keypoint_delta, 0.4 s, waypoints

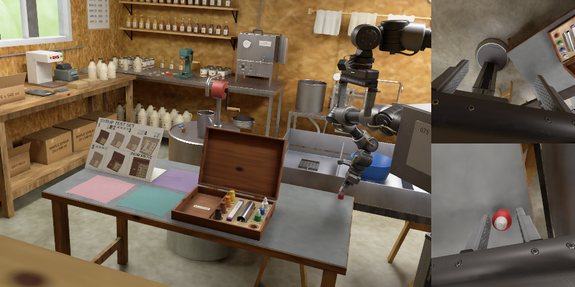R 712 883 1923, -32 94 12, 35 0 94, 44. L 435 270 1199, 0 100 0, -38 0 93, 110. Base. Camera 924, 2 32 95, 100 -6 0

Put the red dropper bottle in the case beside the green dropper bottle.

R500500500503501505499501494 L500500500502500501498500499 B500500500
